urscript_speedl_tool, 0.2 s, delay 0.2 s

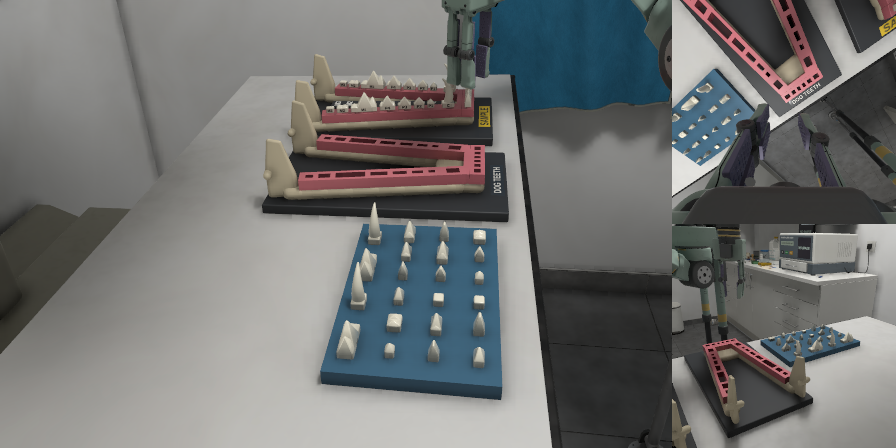R 179 314 933, 1 100 1, 74 -1 67, 37. Camera 538, -4 52 85, 100 7 0

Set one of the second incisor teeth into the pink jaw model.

speedl(in_tool([-0.128, -0.214, 0.116, -0.01, 0.02, 0.88]), a=5)
rq_move(210)
